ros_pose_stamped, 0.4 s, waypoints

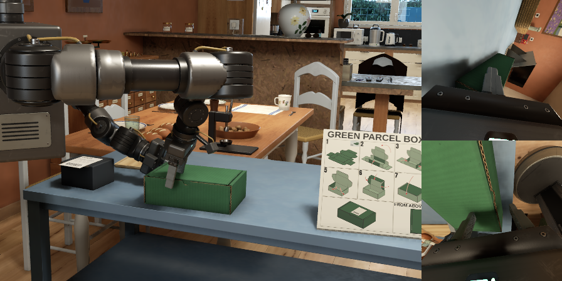R 456 44 888, -7 35 -94, -64 -73 -23, 75. L 533 193 849, 66 -65 -38, 27 -26 93, 0. Base. Camera -59 -1321 1314, 40 89 -22, 91 -41 2
right_pose: {position: {x: 0.4563, y: 0.0444, z: 0.8880}, orientation: {x: -0.926, y: 0.333, z: 0.091, w: 0.155}}
right_gripper: {position: 0.0749}
left_pose: {position: {x: 0.5332, y: 0.1933, z: 0.8494}, orientation: {x: 0.764, y: 0.323, z: 0.215, w: 0.515}}
left_gripper: {position: 0.0000}
base: {forward: 0.0000, left: 0.0000, turn_left: 0.000}

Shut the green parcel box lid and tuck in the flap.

right_pose: {position: {x: 0.4600, y: 0.0412, z: 0.8934}, orientation: {x: -0.928, y: 0.330, z: 0.090, w: 0.147}}
right_gripper: {position: 0.0747}
left_pose: {position: {x: 0.5326, y: 0.1975, z: 0.8565}, orientation: {x: 0.764, y: 0.323, z: 0.215, w: 0.515}}
left_gripper: {position: 0.0002}
base: {forward: 0.0001, left: 0.0000, turn_left: 0.000}
